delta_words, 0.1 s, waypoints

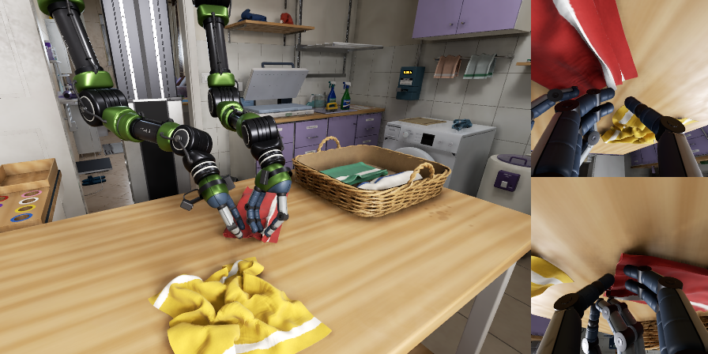R -68 361 576, 41 91 4, -21 5 98, 13, tips 0 -16 146, 12 14 147, -12 14 146. L -4 343 554, -20 91 -35, 79 -6 -61, 14, tips 0 16 146, 12 -15 146, -12 -15 146. Base. Camera 1263, 0 36 93, 100 0 0

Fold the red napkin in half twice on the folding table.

R down 5 tipaway 0 open 2t500500500i500503501m500500500 L right 0 ccw 1 open 1t500500500i500500500m500499500 B500499500
